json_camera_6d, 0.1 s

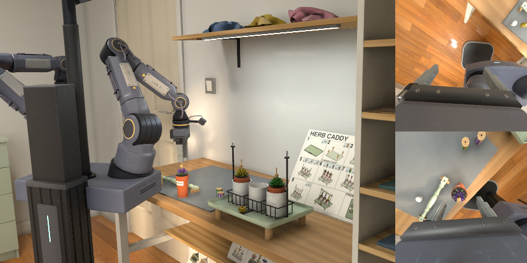R -59 102 1729, 4 99 16, -16 17 -97, 74. L -565 -64 1850, 4 99 17, 92 3 -39, 110. Base. Camera 564, -4 -99 -17
{"right": {"position": [-0.059, 0.102, 1.729], "rotation": [0.986, -0.012, -0.164, -0.160, 0.168, -0.973], "gripper": 0.074}, "left": {"position": [-0.565, -0.064, 1.850], "rotation": [0.394, -0.168, 0.904, 0.918, 0.032, -0.395], "gripper": 0.110}, "base": [0.000, 0.000, 0.000]}

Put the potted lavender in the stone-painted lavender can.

{"right": {"position": [-0.065, 0.133, 1.742], "rotation": [0.986, -0.012, -0.165, -0.160, 0.176, -0.971], "gripper": 0.074}, "left": {"position": [-0.564, -0.064, 1.850], "rotation": [0.394, -0.168, 0.904, 0.918, 0.033, -0.394], "gripper": 0.110}, "base": [0.000, 0.000, 0.000]}
